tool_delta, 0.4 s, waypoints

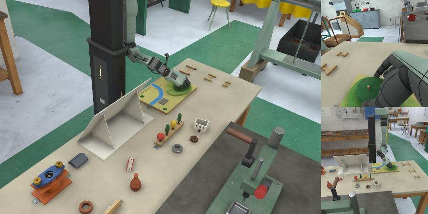R 228 1056 1607, 37 76 53, 81 1 -58, 44, tips 21 12 149, 19 96 150, 8 55 75, -13 52 67. Base. Camera 1121, 5 62 78, 100 -8 0

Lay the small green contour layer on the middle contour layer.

R495500506501500500485t501523497i503478497m500499501r500500500 B500500500
